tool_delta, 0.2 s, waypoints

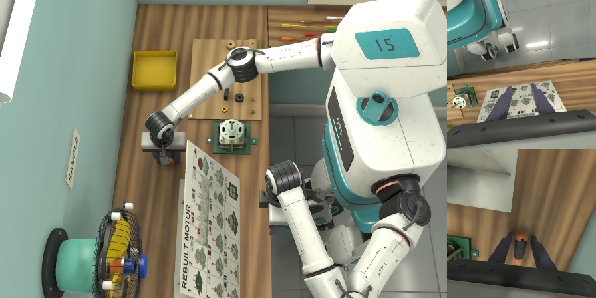R -185 1567 782, 1 100 9, -100 1 0, 51. L 121 1295 473, 0 100 0, -2 0 -100, 51. Base. Camera 1578, 0 89 46, 100 1 0

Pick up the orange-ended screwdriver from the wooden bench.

R500500504500500500500 B500500500
